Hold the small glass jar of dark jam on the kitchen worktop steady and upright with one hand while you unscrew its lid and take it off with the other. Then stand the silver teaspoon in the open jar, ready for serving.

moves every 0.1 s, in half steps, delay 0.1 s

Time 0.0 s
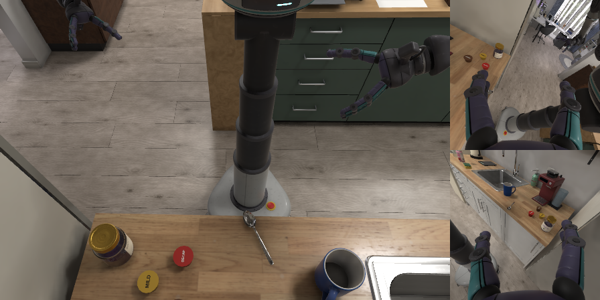C556 R428601393553536423428471437083t500450596i508549597m492549597e423541399 L540583335408538505490462592083t500550596i508451597m492451597e597531371

hold
R500502500 L500502500
R500512500e500512500 L500512500e500512500
R500524500e500526500 L500524500e499526502
R500534500e501536498 L500534500e499536502
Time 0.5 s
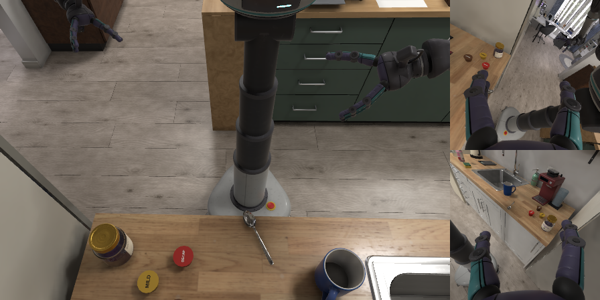C556 R428603393553536423428471437083t500450596i508549597m492549597e423542399 L540585335408538505490462592083t500550596i508451597m492451597e597532371

R500542500e498542501 L500542500e501542498
R499550502e495546505 L500550500e501546496
R499548502e497546503 L499548502e501544496
R500542500e500542500 L499542502e500542500
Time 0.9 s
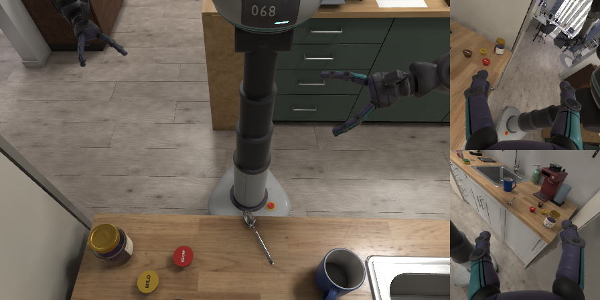C556 R428613394553536423428471437083t500450596i508549597m492549597e422551399 L540595335408538506490462592083t500550596i508451597m492451597e597541371

R502540501e501540498 L500540500e499540502
R502540501e500540500 L502540501e500540500
R500538500e500538500 L502536501e500538500
R500538500e500538500 L500538500e500538500
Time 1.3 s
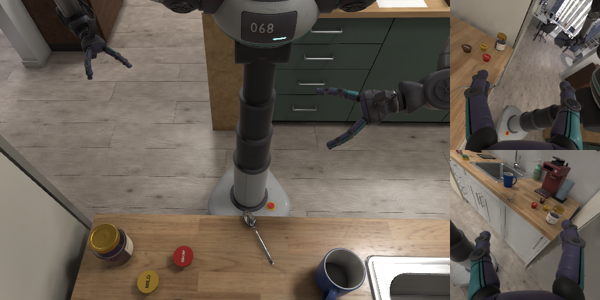C556 R428622394553536423428471437083t500450596i508549597m492549597e422560399 L540604335408538505490462592083t500550596i508451597m492451597e597550370

R500540500e500540500 L500540500e500540500
R500540500e500540500 L500540500e500540500
R500538500e500540500 L500538500e500540500
R500536500e501538498 L500536500e499538502
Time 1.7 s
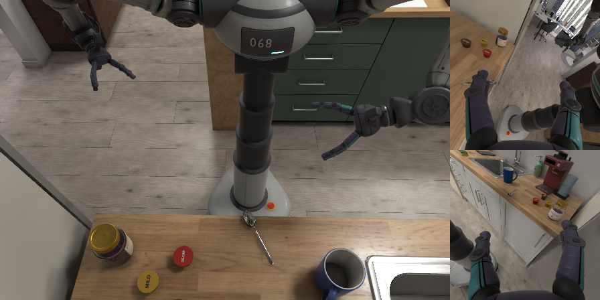C556 R428631393553536423428471437083t500450596i508549597m492549597e422569399 L540613335408538506490462592083t500550596i508451597m492451597e597559370

R500540500e500540500 L500540500e500540500
R500540500e500540500 L499540502e500540500
R500538500e500538500 L499538502e499538502
R499532502e502536499 L500534500e499536502
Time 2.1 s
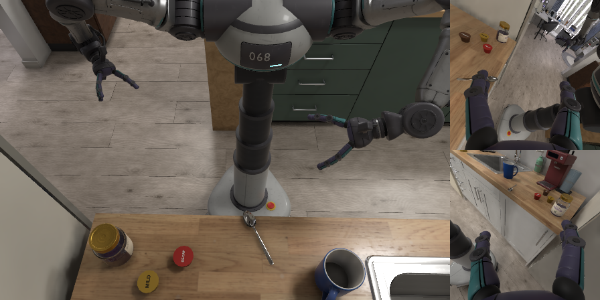C556 R428640393553536423428471437083t500450596i508549597m492549597e422578399 L540622335408538505490462592083t500550596i508451597m492451597e597568370

R499524502e505530495 L500524500e498532506
R502514501e505518497 L500512500e498518506
hold
hold
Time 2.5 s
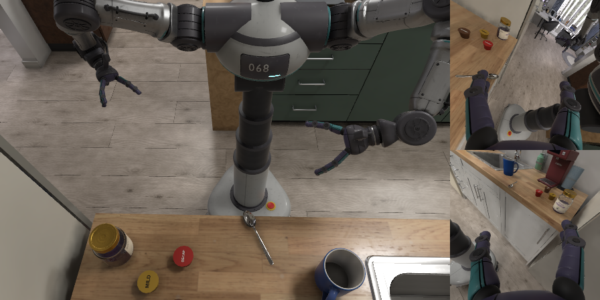C556 R428644394553536423428471437083t500450596i508549597m492549597e423584399 L540626335408538506490462592083t500550596i508451597m492451597e597574371

hold
hold
R508512502509496496500 L496502507492510500500
R518526503519490490500 L492504516480524497500
R530546506535482484500 L486508529466542497500
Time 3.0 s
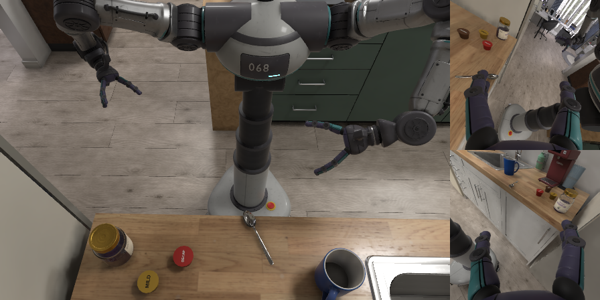C556 R428645394554537425428474435083t500450596i508549597m492549597e423584398 L539626335408538507493465593083t500550596i508451597m492451597e597574371

R541564511548474481500 L481512541451558498500
R547576516558470484500 L482514545445568498500
R548582523563468489500 L485514544444572500500
R543586524565466498500e509544449 L489514541443576504500
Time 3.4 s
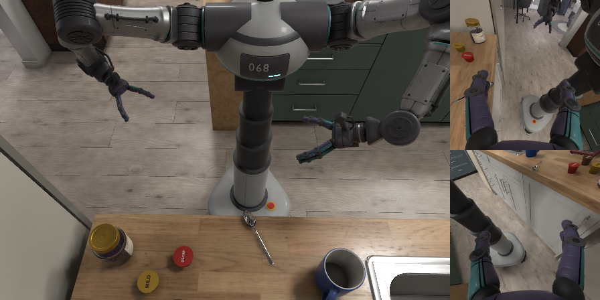C556 R437658396571551451440507420083t500450596i508549597m492549597e423589393 L536629344416546529532497595083t500550596i508451597m492451597e594575369

R538590522562466510500e517550440 L494516538444578508500
R528592513554470522500 L500518533448578511500
R518594503545474534500 L503516530449578512500
R511592482528482544500 L504516524451580512500
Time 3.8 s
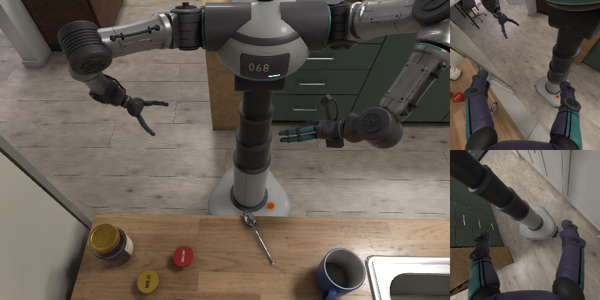C556 R445679401574568497458542420083t500450596i508549597m492549597e426600381 L535633352437559551576534555083t500550596i508451597m492451597e590575366

R504586460512490549500 L506516518453582513500
R501576434495502550500e507516489 L505516512457582516500
R498564419481512549500e476512527 L507514506461580515500
R499538434481514532500e464508544 L506510502470562511500
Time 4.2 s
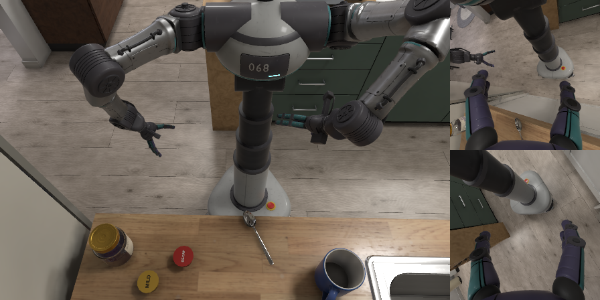C556 R446698393546588510449535421083t500450596i508549597m492549597e430606375 L536636356465574557585551486083t500550596i508451597m492451597e586575364

R503514455488512515500e512504485 L502504501482542508500
R500508459484510512500e548506444 L502504499486532505500
R497510456481510516500e543506453 L503506495486530505500
R496508458484512514500 L503504497486530505500
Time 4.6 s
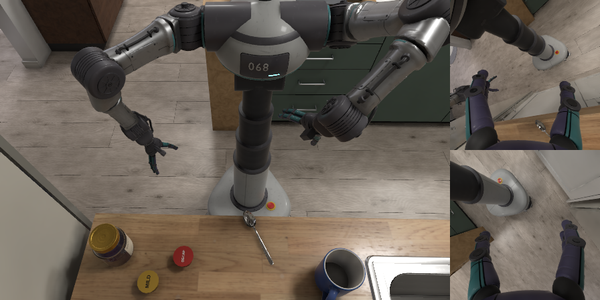C556 R446704381530595495438516423083t500450596i508549597m492549597e432608373 L537638356481582554569551448083t500550596i508451597m492451597e583575363

R499504446478518513500 L501504496482540506500
R504498414463528515500 L501506488475564510500
R503486393451538514500 L501506480468582510500
R499470390444544508500e520500487 L498502475466588510500
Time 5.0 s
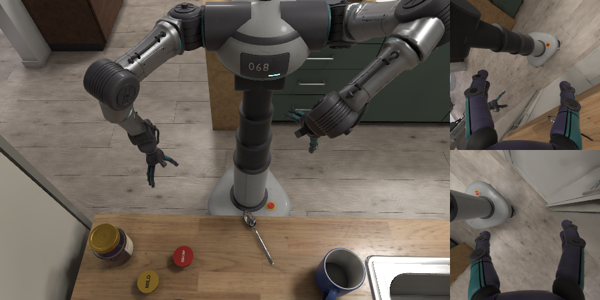C556 R446705366517595473427494432083t500450596i508549597m492549597e440610366 L538639354493589546543544421083t500550596i508451597m492451597e581575363

R497456398441546503500e502496499 L493498471469588508500
R495446406441544497500e488492507 L488496468468588504500
R492436413440542493500e480494513 L483492463467590502500
R489428423439542488500e475496518 L478486459467590500500
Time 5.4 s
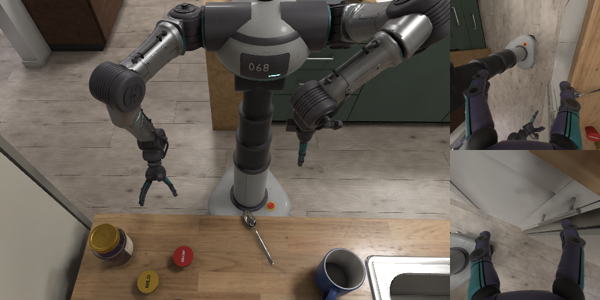C556 R446696343498575433410470469083t500450596i508549597m492549597e441609365 L537640348511597520479522405083t500550596i508451597m492451597e576573362

R486422434440540484500e477498517 L476480459468586496500e477488509
R481418446439538482500 L474474458469582494500
R479416455439536480500 L474476464473570493500
R480414458438532478500e476506521 L480482474479548494500
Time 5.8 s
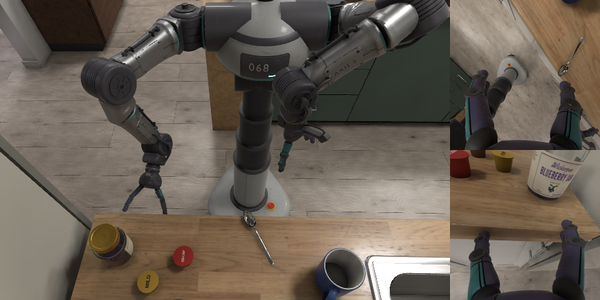C556 R442679329480540411404475511083t500444593i508549597m492549597e436608369 L532636338516598486424503436083t500550596i508451597m492451597e572571364

R481432470449528481500e468514529 L489490480486528496500
R485450488464520487500e471516525 L495494495
R490470497479510493500e483510516
R498488499490504497500e493506511
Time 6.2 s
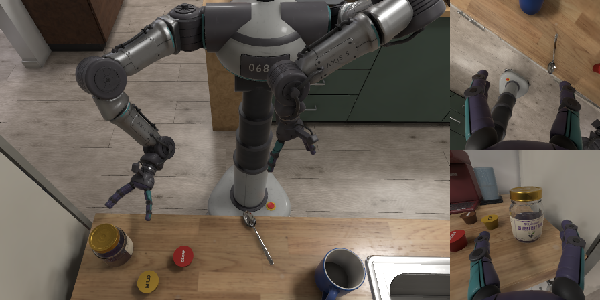C556 R437663322464509407407498536083t500450596i508549597m492549597e431610374 L529633334514595472410500456083t500550596i508451597m492451597e570570365

R501496498
hold
hold
L500500500
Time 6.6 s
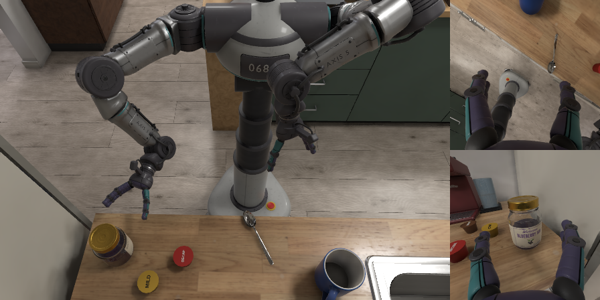C556 R437661322462505407407500538083t500450596i508549597m492549597e429611375 L529633334514595472410500456083t500550596i508451597m492451597e570570365

hold
hold
hold
R498504491
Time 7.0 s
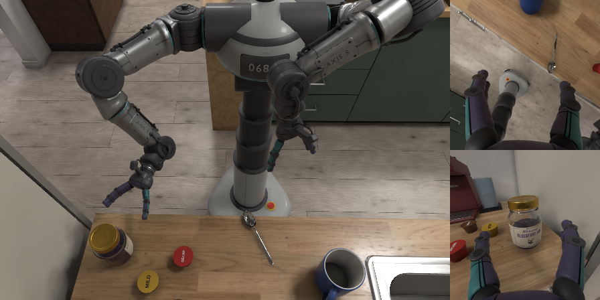C556 R437661322463505407407500538083t500450596i508549597m492549597e430611375 L529633334514595472410500456083t500550596i508451597m492451597e570570365

R493512480
R485520463
R482526448e516526486
R480526443e513534491
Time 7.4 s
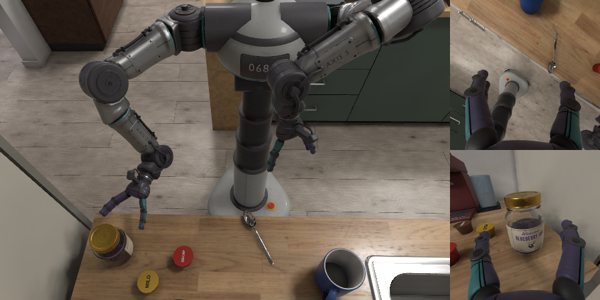C556 R435665315463505407407500538083t500450596i508549597m492549597e431612373 L529633334514595472410500456083t500550596i508451597m492451597e570570365

R479522445
R483514454
R487508462e509520496
R489504472e504518501
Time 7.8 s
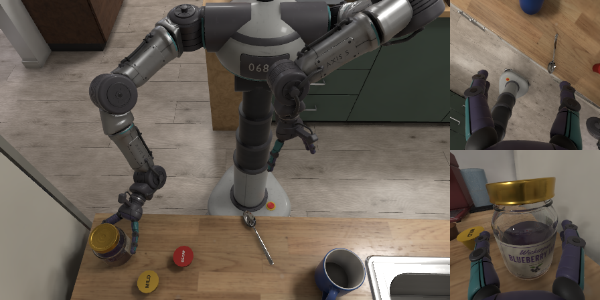C556 R431669304463505407407500537083t500450596i508549597m492549597e435618370 L529633334514595472410500456083t500550596i508451597m492451597e570570365

R492502483
R498500493
hold
hold
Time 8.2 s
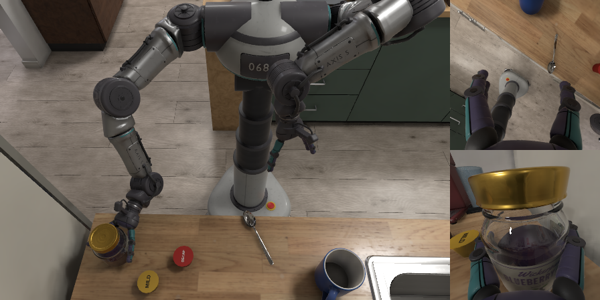C556 R429669301463505407407500537083t500450596i508549597m492549597e436621370 L529633334514595472410500456083t500550596i508451597m492451597e570570365

hold
Rt500504500i500497500m500497500 L500502500t500496500i500504500m500504500
Rt500505500i500495500m500495500 L502504499t500495500i500505500m500505500
Rt500505500 L502506499t500495500i500505500m500505500
Rt500504500i500496500m500496500 Lt500495501i500504501m500504501
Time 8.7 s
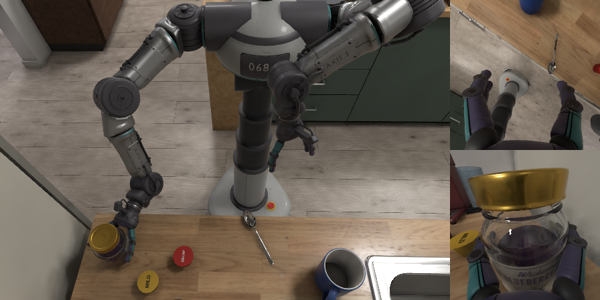C556 R429669301463505407407500537080t500454596i508545597m492545597e436621370 L529634333514595472410500456079t500546596i508455597m492455597e570570364

Rt500504500i500496500m500496500 L500502500t500482502i500513502m500513502
Ri500496500m500496500 Lt500499500i500501500m500501500
Rt500503500i500496500m500496500 Lt500492501i500507501m500507501
Rt500503500i500496500m500496500 Lt500509498i500494498m500494498
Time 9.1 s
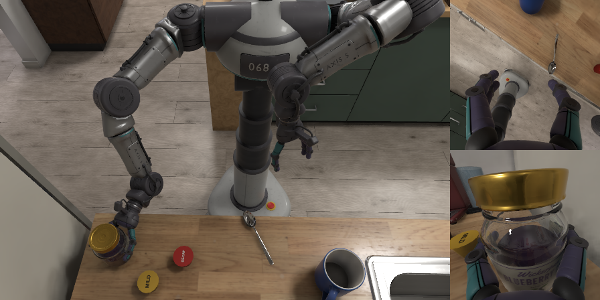C556 R429669301463505407407500538071t500458596i508540597m492540597e436621370 L529634333514595472410500456064t500537598i508462598m492462598e570570364

Ri500496500m500496500
Rt500503500i500496500m500496500
Rt500503500i500501500m500501500 Lt500503499
Rt500501500i500499500m500499500
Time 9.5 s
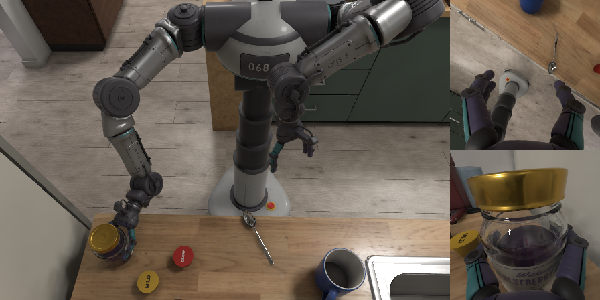C556 R429669301463505407407500537065t500462596i508538597m492538597e436621370 L529634333514595472410500456075t500544596i508457597m492457597e570570364

Rt500514501i500488501m500488501
Rt500529496i500474498m500474498
Rt500539490i500467495m500466495
R502498501m500468495
R501490502t500538488i500468494m500468494
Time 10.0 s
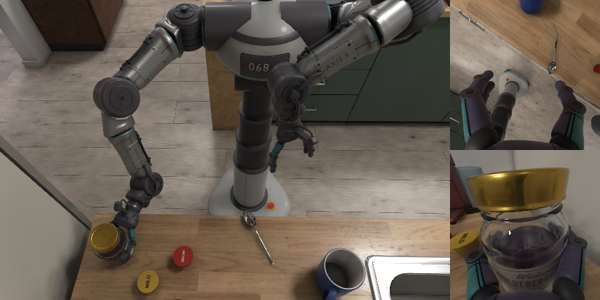C556 R429669301463505407407500537058t500465596i508534597m492535597e436621370 L529634333514595472410500456076t500544596i508457596m492457596e570570364

R502480507
R511466520500498500500
R523458531500496500500
R546460537500490500500
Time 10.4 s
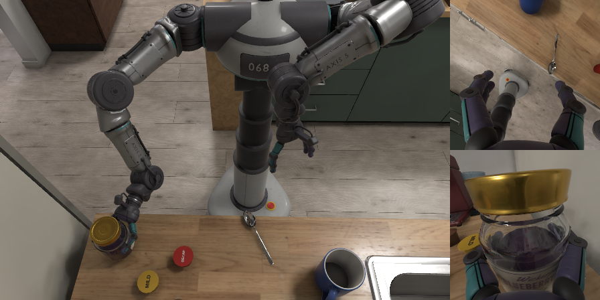C556 R431664304463505407407500537058t500465596i508534596m492534596e434617372 L529634333514595472410500456076t500544596i508457596m492457596e570570364

R571470537500482500500
R593482530500474500500
R607492524500468500500
R614498523500466500500
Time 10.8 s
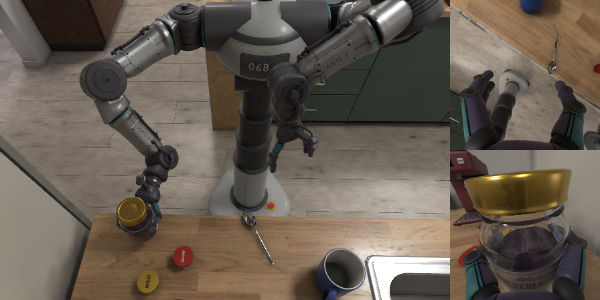C556 R448659311478505403402500522058t500465595i508534596m492534596e431612373 L529634333514595472410500456076t500544596i508457596m492457596e570570364

R614500523502466501500
R614498521502466501500
R614498521500466500500e538514473
R614498523500466500500
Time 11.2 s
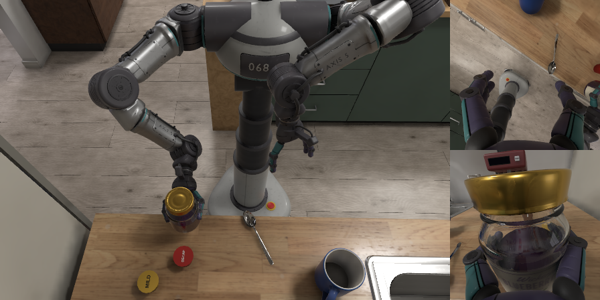C556 R474659315503506400400500497058t500465595i508534596m492534596e438612368 L529634333514595472410500456076t500544596i508457596m492457596e570570364

R612500523500466500500
R612498521500466500500
R612498521500466500500
R612498523500466500500
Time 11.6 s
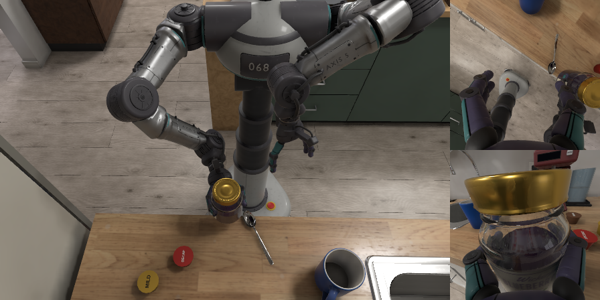C556 R499659320529506404404500471058t500465595i508534596m492534596e448615361 L529634333514595472410500456076t500544596i508457596m492457596e570570364

R612498523501466498500
R608500522500466500500
R600498520500470500500
R575498515500478500500
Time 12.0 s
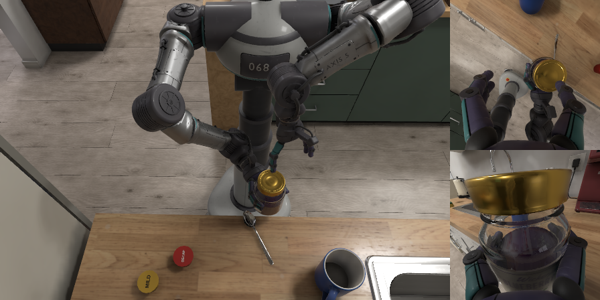C556 R524659325552505415415500448058t500465595i508534596m492534596e462617357 L529634333514595472410500456076t500544596i508457596m492457596e570570364

R547498510500486500500
R521498506500492500500
R506498502
hold
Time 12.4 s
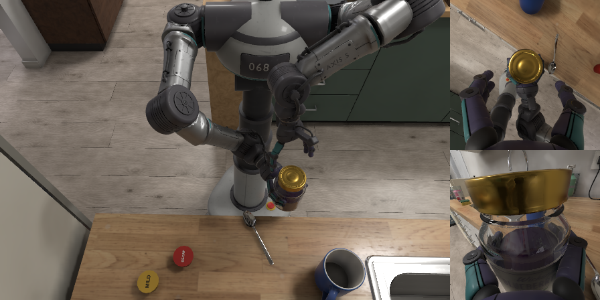C556 R533659327560505420420500440058t500465595i508534596m492534596e469617356 L529634333514595472410500456076t500544596i508457596m492457596e570570364

hold
hold
L501506498
L502516494
L504528491
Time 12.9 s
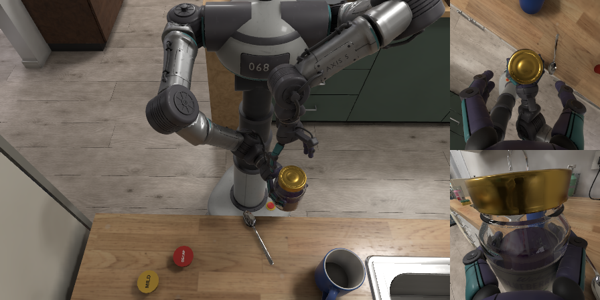C556 R533659326560505420420500440058t500465595i508534596m492534596e469617356 L529635333514595472410500456076t500544596i508457596m492457596e570570364

L507536487
L505536487
L505530489
L502520494
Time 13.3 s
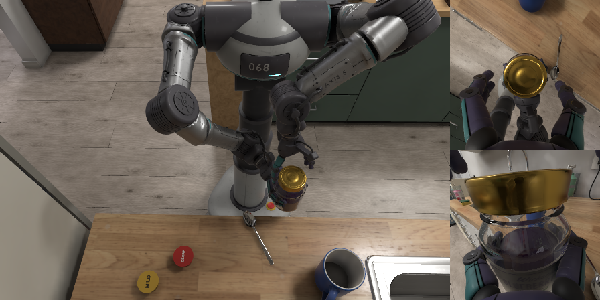C556 R533659326560505420420500440058t500465595i508534596m492534596e469617356 L530643330514595472410500456076t500544596i508457596m492457596e569574361

L502512499
hold
L500500500
hold
hold
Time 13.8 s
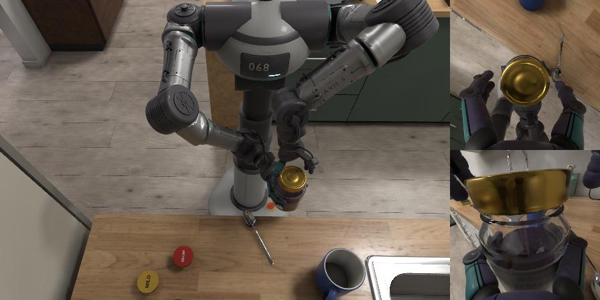C556 R533659326560505420420500440058t500465595i508534596m492534596e469617356 L530645329514595472410500456076t500544596i508457596m492457596e568575360

Lt500497500i500503500m500503500
Lt500494500i500506500m500506500
Lt500491500i500509500m500509500
Lt500490500i500511500m500511500
Lt500492500i500511500m500511500
Lt500497500i500506500m500506500
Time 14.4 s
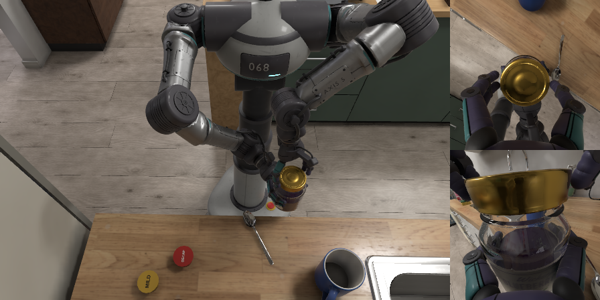C556 R533659326560505420420500440058t500465595i508534596m492534596e469617356 L530645329514595472410500456059t500536596i508465596m492466596e568575360

Lt500497501i500506500m500506500
Lt500480499i500517499m500517499
Lt500465492i500528495m500527495
Lt500463489i500530493m500530493
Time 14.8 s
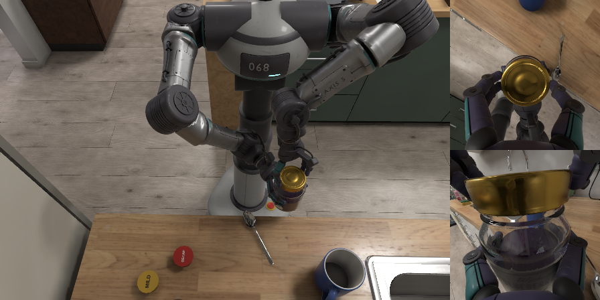C556 R533659326560505420420500440058t500465595i508534596m492534596e469617356 L530645329514595472410500456054t500535597i508469597m492469597e568575360

Lt500461487i500532491m500533491
Lt500461486
L499500502500496500500
L500500500500484500500t500462486
L500498500500472500500
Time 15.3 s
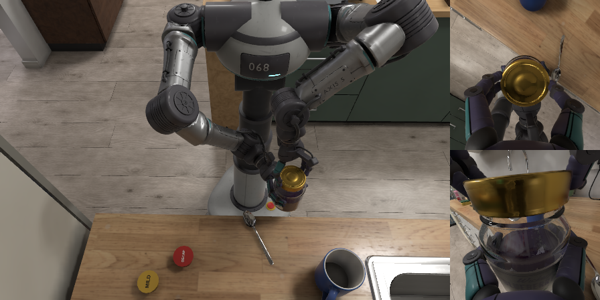C556 R533659326560505420420500440058t500465595i508534596m492534596e469617356 L530645329514595473412500453053t500533596i508469597m492469596e568575360

L498498499500458500500
L498498499500442500500e478508496
L498498499499426502500
L499498498499414502500t500463487i500533490m500534490
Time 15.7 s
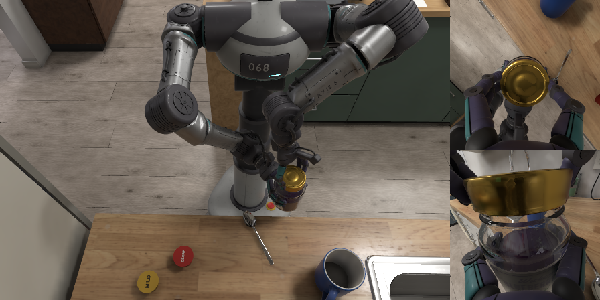C556 R533659327561505421421500439058t500465595i508534596m492534596e468617356 L530645329523595480433500426053t500533596i508469597m492468597e564576360

L499498498500404500500
L499498498500400500500
L499500498500398500500
L499500496500398500500
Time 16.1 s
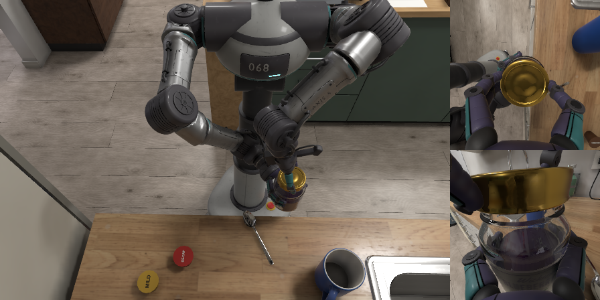C556 R533659326560505420420500440058t500465595i508534596m492534596e468617356 L530645329530595500499500400052t500533596i508469597m492468597e558578359

L501498496500398500500e497522489
L502498499500398500500
L503498497500398500500
L503498497500398500500
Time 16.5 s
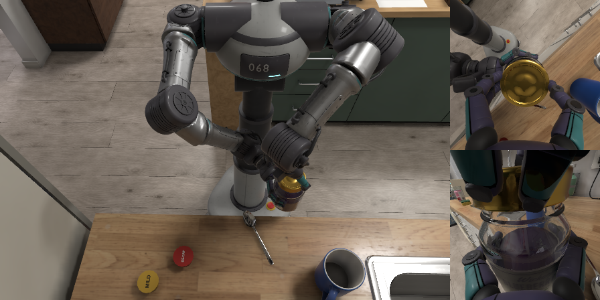C556 R533659326560505420420500440058t500465595i508534596m492534596e468617356 L530645329522595522569500428053t500533596i508469597m492468597e556582357

L504498499500398500500
L504498499500398500500
L504498499498396499500
L504498499498396499500
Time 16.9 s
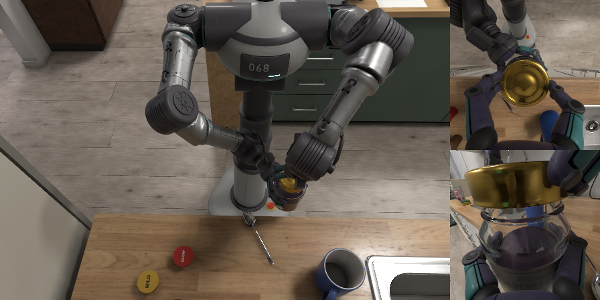C556 R533659326560505420420500440058t500465595i508534596m492534596e468617356 L531644328500595531600500497053t500533596i508469597m492469597e560582356

L506498502500398500500
L505500503500398500500
L503498503500398500500
L503498503500398500500
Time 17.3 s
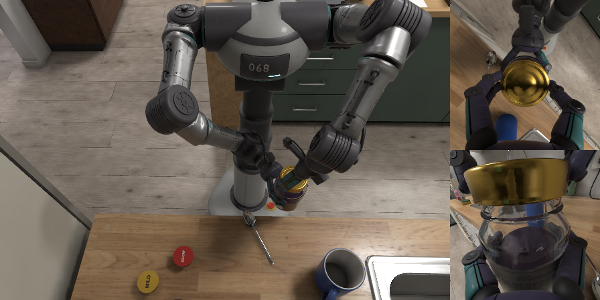C556 R533659326560506420420500440058t500465595i508534596m492534596e468617356 L531644329479595522573500568052t500533596i508469597m492469597e565577359

L503498505500398500500
L503498505500398500500
L501498504500398500500
L500498506500398500500
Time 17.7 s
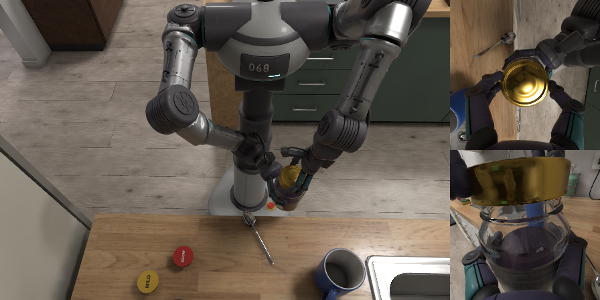C556 R533659326560505420420500440058t500464595i508534596m492534596e469617355 L531644329469595501504500600052t500533596i508469597m492469597e565569365

L500496506500398500500
L501494504500398500500
Rt500539490i500470495m500470495 L499494504500402500500
L497496503500412500500
